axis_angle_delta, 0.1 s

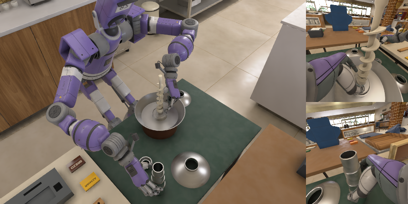R 706 -359 112, 41 53 -74, 79 -62 0, 77, tips 15 1 124, 21 93 125, 4 93 125, -12 93 122. L 507 -70 147, -19 -55 -81, -97 20 9, 29, tips 16 -15 124, 15 -76 125, 6 -44 67, -10 -41 60. Base. Camera 946 -652 977, -44 51 -74, 77 64 -1

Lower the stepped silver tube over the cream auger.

right position: 0.3 0.4 -0.7; rotation: -0.38 -0.50 -0.78 0.1; gripper: 7.7; thumb: 0.0 0.0 0.0; middle: 0.0 0.0 0.0; ring: 0.0 0.0 0.0
left position: 0.5 2.2 2.2; rotation: -0.87 -0.46 -0.16 0.3; gripper: 3.3; thumb: -0.1 0.2 0.0; index: -0.1 -0.4 0.0; middle: 0.0 0.0 0.6; ring: 0.0 0.1 0.6
base: 0.0 0.0 0.0
